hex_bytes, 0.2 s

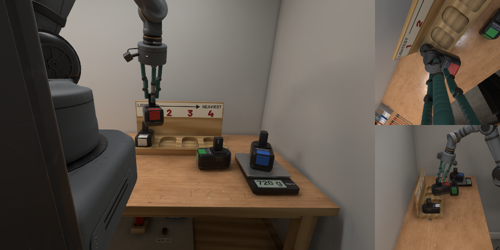R -142 102 707, -10 95 30, 97 16 -18, 32. Base. Camera 363, 1 30 95, 100 -2 0

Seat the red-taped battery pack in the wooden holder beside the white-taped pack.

9548C68B477884099EFF9800800800
